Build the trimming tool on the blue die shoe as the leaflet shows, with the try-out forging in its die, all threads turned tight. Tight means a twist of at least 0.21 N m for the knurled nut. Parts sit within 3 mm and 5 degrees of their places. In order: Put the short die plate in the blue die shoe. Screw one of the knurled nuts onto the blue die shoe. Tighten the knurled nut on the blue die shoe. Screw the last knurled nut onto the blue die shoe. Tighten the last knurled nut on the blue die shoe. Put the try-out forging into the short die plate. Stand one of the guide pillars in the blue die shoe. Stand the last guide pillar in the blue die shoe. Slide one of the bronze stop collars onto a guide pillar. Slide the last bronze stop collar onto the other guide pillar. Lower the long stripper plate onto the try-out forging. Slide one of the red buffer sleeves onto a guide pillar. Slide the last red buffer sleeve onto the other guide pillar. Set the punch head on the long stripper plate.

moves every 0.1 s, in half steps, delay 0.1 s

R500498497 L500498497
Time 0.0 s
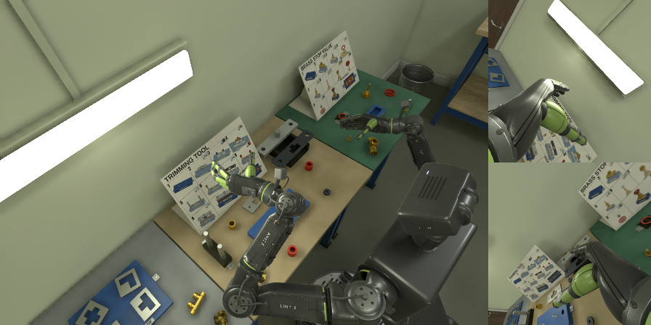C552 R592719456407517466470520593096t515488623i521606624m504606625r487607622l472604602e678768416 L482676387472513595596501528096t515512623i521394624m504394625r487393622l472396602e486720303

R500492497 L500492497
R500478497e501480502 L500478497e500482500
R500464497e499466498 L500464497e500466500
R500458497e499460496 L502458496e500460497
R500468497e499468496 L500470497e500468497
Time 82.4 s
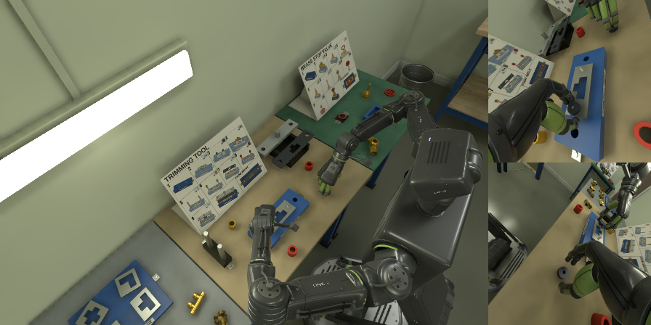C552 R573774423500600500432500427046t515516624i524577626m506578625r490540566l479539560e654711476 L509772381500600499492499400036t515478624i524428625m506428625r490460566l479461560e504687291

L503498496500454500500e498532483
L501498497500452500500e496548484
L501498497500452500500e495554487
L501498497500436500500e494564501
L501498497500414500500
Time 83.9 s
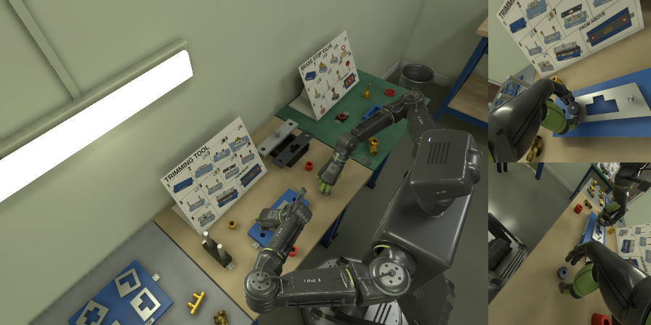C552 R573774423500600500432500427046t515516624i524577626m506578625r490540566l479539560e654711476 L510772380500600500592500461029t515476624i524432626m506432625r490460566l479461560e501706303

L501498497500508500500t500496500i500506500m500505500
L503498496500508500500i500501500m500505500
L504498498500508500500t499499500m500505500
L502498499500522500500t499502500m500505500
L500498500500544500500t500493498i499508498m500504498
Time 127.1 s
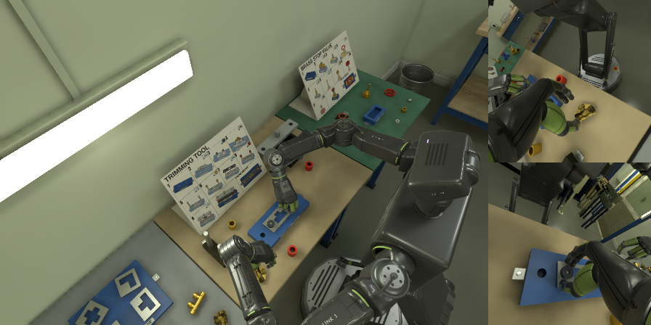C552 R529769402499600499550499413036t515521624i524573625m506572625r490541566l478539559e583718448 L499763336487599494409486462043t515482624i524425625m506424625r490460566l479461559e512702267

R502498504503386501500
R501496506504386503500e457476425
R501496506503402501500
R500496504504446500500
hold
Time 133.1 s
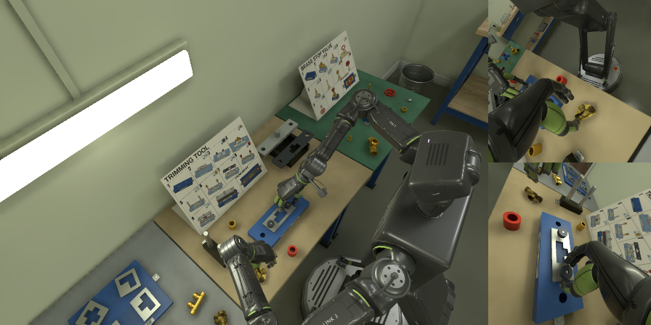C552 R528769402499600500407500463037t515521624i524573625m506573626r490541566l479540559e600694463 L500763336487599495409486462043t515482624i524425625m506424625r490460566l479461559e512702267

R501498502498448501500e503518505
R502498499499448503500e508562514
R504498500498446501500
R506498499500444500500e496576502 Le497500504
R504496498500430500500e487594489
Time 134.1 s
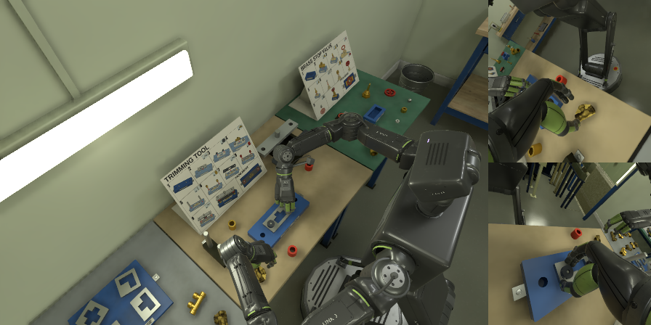C552 R528769403500600499512499401037t515521624i524573625m506573626r490540566l478539560e591719456 L500763337487599494409486462043t515482624i524425625m506424625r490460566l479461559e512702267

R503496501501384502500
R501494502501386502500e432474407
R501496502503384501500
R500496504504384503500e457474423
R500496504503410501500
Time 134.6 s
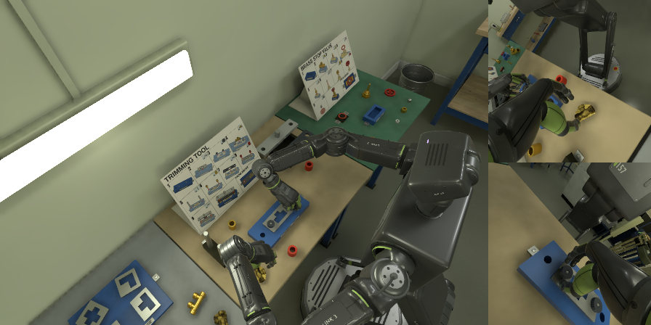C552 R528769402500600498597500474037t515521624i524573625m506573626r490540566l478539560e571713430 L500763336487599494409486462043t515482624i524425625m506424625r490460566l479461559e512702267

R501496506503456501500
hold
hold
R503498501503500501500
Rt500505500i500495500m500494500
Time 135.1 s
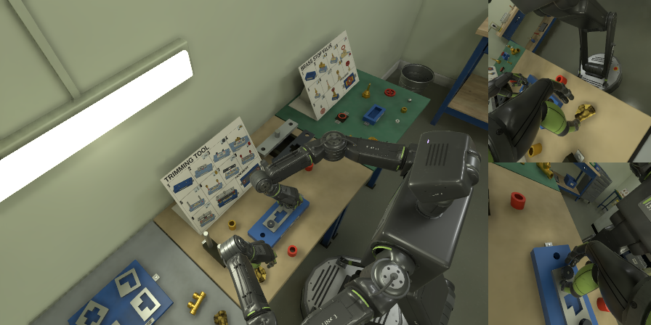C552 R528769403500600499600500504037t515521624i524573625m506573626r490540566l478539560e570712428 L500763337487599494409486462043t515482624i524425625m506424625r490460566l479461559e512702267

R504498500501504502500
R504498503501508502500i500495500m500494500
R504498503500508500500t500504500i500495500m500494500
R504498503500506500500i500495500m500499499
R503498501500506500500t500499500i500495500m500500499
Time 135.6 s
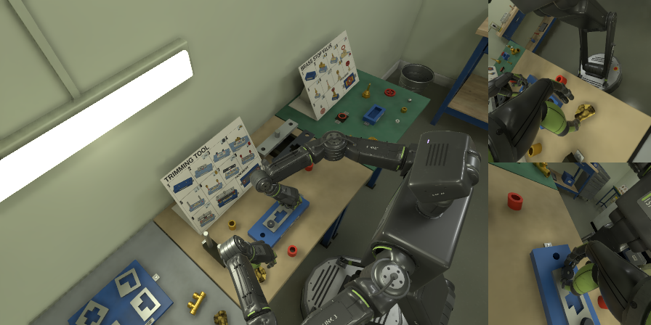C552 R528769403500600500600500500026t515526624i524567625m506567626r490540566l478539560e570712428 L500763336487599495409486462043t515482624i524425625m506424625r490460566l479461559e512702267

R503498501500532500500i500494500e501500506
R504500498500574500500t500502500i500499500m500498500
R504500498501602502500t501512497i499495498m500494498r500500499l501500499
R504500495501612502500t502521494i498491496m499489496r500500497l501500497e544516574
R503500496500616500500t502525491i497487495m499486494
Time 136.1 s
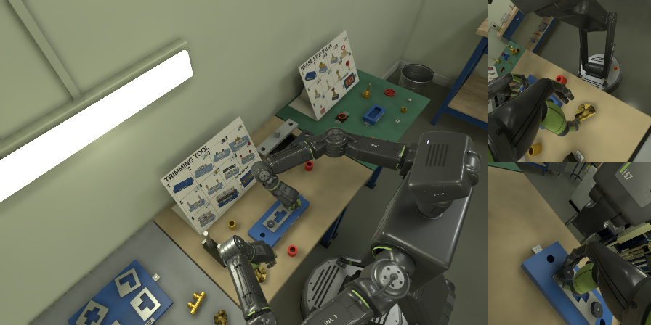C552 R529769403499600500583501444022t515528624i525563626m506567625r490540566l479539559e577714440 L500763337487599495409486462043t515482624i524425625m506424625r490460566l479461559e512702267

R503498496500616500500t501520494i497489497m499489496r500500497l501500497e566510585
R501498497500614500500t501521493i497488496m500488496r500500497l501501497
R498500496501614502500t501523492e579496575
R496500497501610502500r500500497l500500498
R496500500499598503500t500523492r500501497l500500498e557468547
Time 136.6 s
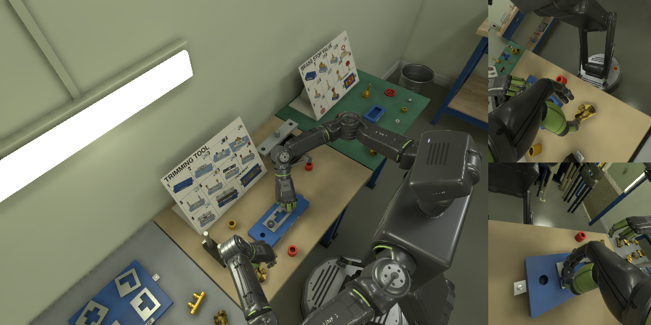C552 R529769403500600500501500400020t517529624i524562625m506566625r490540561l479540555e592715458 L500763336487599495409486462043t515482624i524425625m506424625r490460566l479461559e512702267

R496500502499588503500e543448534
R495500503501576502500
R496500505501566502500t499524492r500501498l500501498
R496500505503562501500
R497502506504560500500e504496503
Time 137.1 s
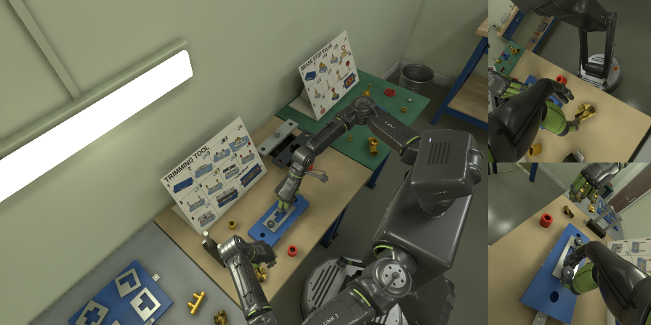C552 R529769402500600498426499433020t517528624i524562625m506565625r490541558l479540552e602702466 L500763336487599495409486462043t515482624i524425625m506424625r490460566l479461559e512701267

R497502506504568500500t498524491m500490496r500501499l500501499e504538503 Le500506500
R498500508503576501500
R496500509504584503500
R496500509505598502500r499501499
R499500510504610500500
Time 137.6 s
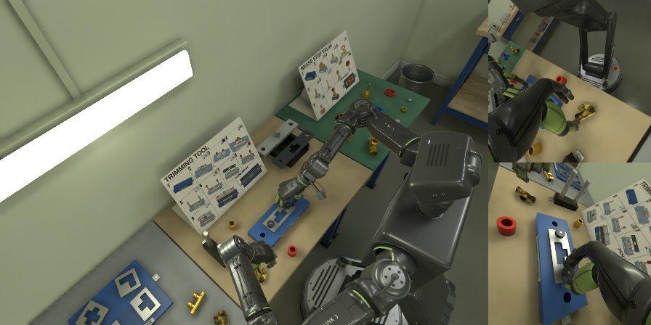C552 R528769401500600498400500496020t515528624i524561625m506566625r490542556l478541551e598711463 L500763336487599495409486462043t515482624i524425625m506424625r490460566l479461559e512702267

R499500510504616500500e426524438
R501498511506616499500e420520423
R505498509506616499500i499490497e424512418
R506498508505616497500e428474416
R508496507505616497500e439466419
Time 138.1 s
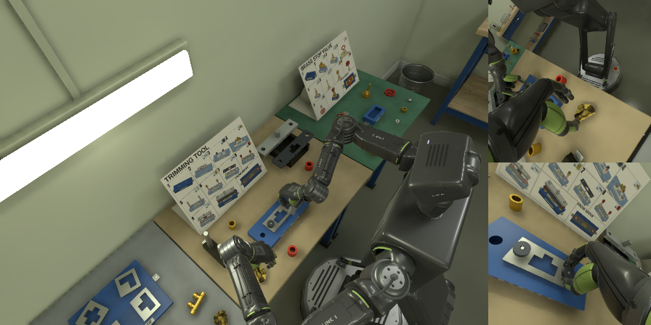C552 R528769402499600498439501579020t515528624i524561625m506566625r489543556l478541551e583715449 L499764336487599494409486462043t515482624i524425625m506424625r490460566l479461559e512702267

R509496504505606497500e457494432
R509496504504564498500e476508459
R510496501504520498500
R510496501
hold
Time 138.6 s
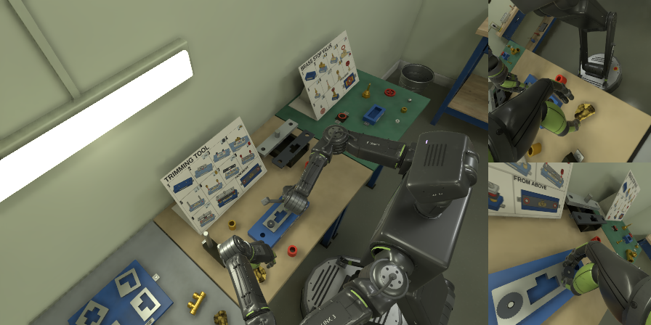C552 R528770402498600499506501600020t515529624i525561625m507566625r489543556l478541551e574712436 L499764337487599494409486462043t515482624i524425625m506424625r490460566l479461559e512702267

Rt500517495i498493498m499492497
R510496501501496497500t500505499i499498499m500497499
R510496501501492497500t500499500i500501500m500501500
R510498501502490499500t499497500i500503500m500503500
R507498501502478499500t499495500i500506500m500505500r500500501e504486507
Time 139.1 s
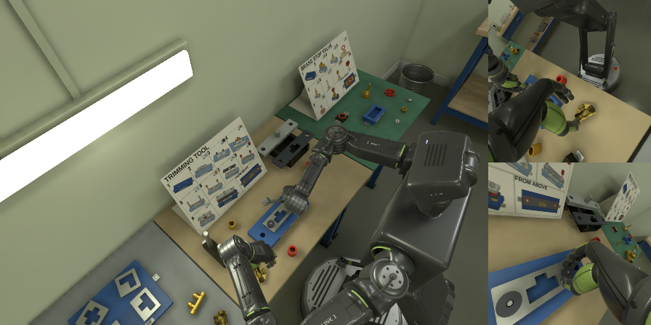C552 R528769402499600499504501600023t516527624i526563625m507567625r489543556l478541551e574712436 L499763337487599495409486462043t515482624i524425625m506424625r490460566l479461559e512702267

R504498503500440500500t499493500i500510500m500507500r501497503l500499501e515466528
R500498504500404500500t499495500i499509499m500503500r500498506l501498505
R501500506500388500500t500498500i498504500r500499504l500499504e546460564
R502498504500386500500r500500503l501499506 Le500508500
R503498501500384500500i499498500r500500502
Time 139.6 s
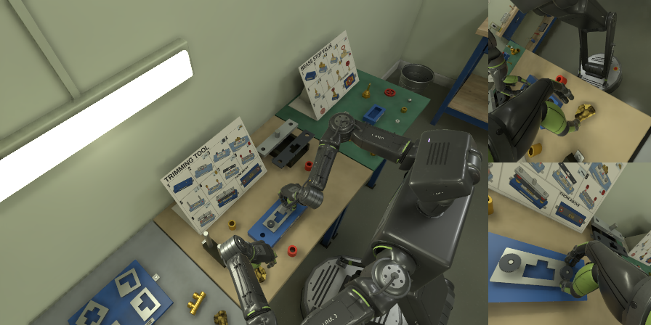C552 R528770403499600499444500583038t515520624i525574625m507573625r490540561l478540554e580704446 L500764337487599495409486462043t515482624i524425625m506424625r490460566l479461559e512702267

R500494500498386501500r500500502l501499504
R501500502498390501500r500500502l500500502e571484560
R501498502498396501500r500500502
R500498500498414501500r500500502
R500496500498434501500r500500502e518474508
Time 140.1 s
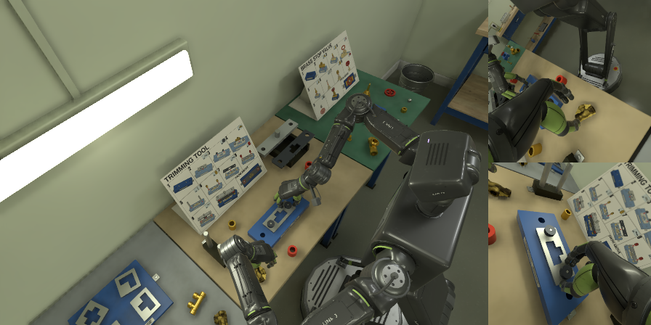C552 R528770402500600500400500494037t515521624i524572625m507573625r490540564l478539559e597697462 L500763337487599494409486462043t515482624i524425625m506424625r490460566l479461559e512702267

R501498502498444501500
R502498504498446501500
R502498504498446501500
R500496500498446501500e502540508
R504498498498448501500e504570512
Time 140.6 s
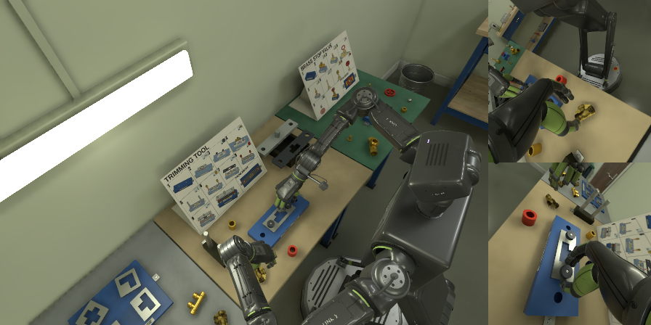C552 R528769403500600500419499442037t515521624i524572625m507573625r490540566l478539559e600692463 L500763336487599495409486462043t515482624i524425625m506424625r490460566l479461559e512702267

R506498499498446501500e502578508
R504498498500438500500e494588497
R504496498500422500500e477596478
R506500499500406500500
R503498501498394501500
